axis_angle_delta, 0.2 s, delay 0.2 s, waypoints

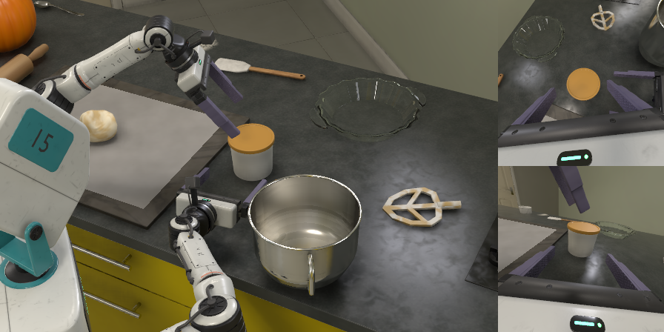R 520 312 54, 61 76 -23, 78 -63 0, 128. L 559 417 157, 54 -19 -82, -34 -94 0, 128. Camera 179 -1087 1235, 20 76 -62, 95 -30 -5

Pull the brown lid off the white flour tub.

right position: 0.8 0.8 0.0; rotation: 0.61 -0.78 -0.11 0.4
left position: 0.5 -0.2 -1.0; rotation: 0.10 0.33 -0.94 0.4
